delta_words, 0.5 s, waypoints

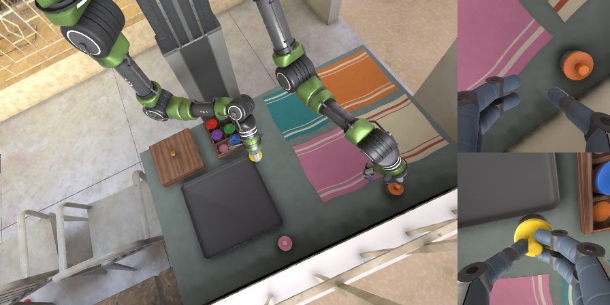R -94 953 393, 0 100 -1, -27 1 96, 4, tips 0 -13 145, 12 9 146, -12 8 146. L 329 970 271, 0 100 0, 89 0 -45, 30, tips 0 24 146, 12 -23 147, -12 -23 147. Base. Camera 1081, -19 90 38, 98 20 0

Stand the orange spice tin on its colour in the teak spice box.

R left 34 away 120 tipaway 1 ccw 9 close 4t500511496i500491496m500490496 L right 73 down 23 near 17 tipaway 0 open 1t500500500i500500500m500500500 B500500500
